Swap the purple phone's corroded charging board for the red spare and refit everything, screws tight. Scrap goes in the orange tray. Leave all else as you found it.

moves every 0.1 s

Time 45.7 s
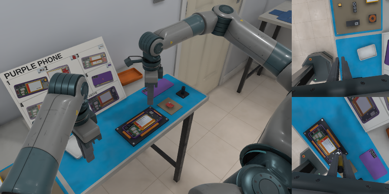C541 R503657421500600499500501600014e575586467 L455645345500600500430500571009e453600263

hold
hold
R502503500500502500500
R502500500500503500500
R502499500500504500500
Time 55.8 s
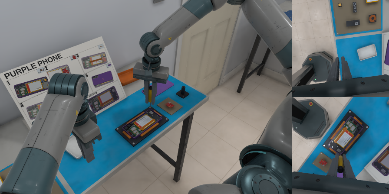C541 R503657421500600501402500518014e575547441 L455645345500600500430500571009e453600263

R502505501499426500500
R502505501499425500500
R501505500499425500500
R501505500500425500500
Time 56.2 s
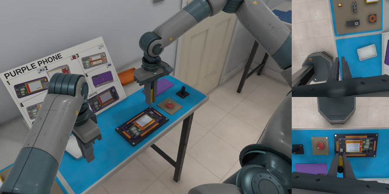C541 R503657421500600501424500435014e576557452 L455645345500600500430500571009e453600263

R501505500499425500500e499530521
R502505500499424500500e499528519
R502505501499424500500e499528517
R502505500499424500500e499529516
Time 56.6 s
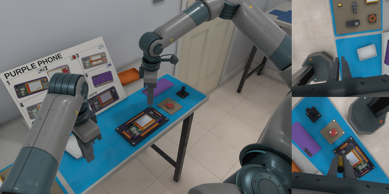C541 R503657421500600501504501400014e576565458 L455645345500600500430500571009e453600263

R502505500499425500500e498529515
R501505500499425500500e498527513
R501505500499426500500
R501505500499427499500
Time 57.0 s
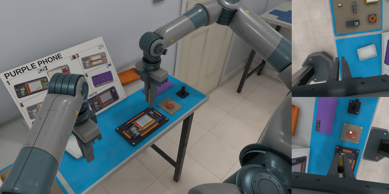C541 R503657421499600501580501440014e576573462 L455645345500600500430500571009e453600263

R502505500499428499500
R502505500499428500500e497523508
R502505500499428500500e498521507
R502505500500428500500e498520506
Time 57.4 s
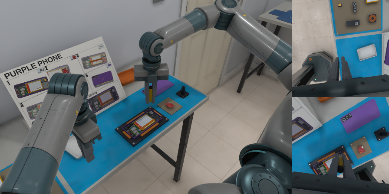C541 R503657421499600500598501521014e576579464 L455645345500600500430500571009e453600263

R502505500500428500500e496522505
R502505500500428499500e496520504
R502506500500428499500e496520504
R502506500500428499500e496519503
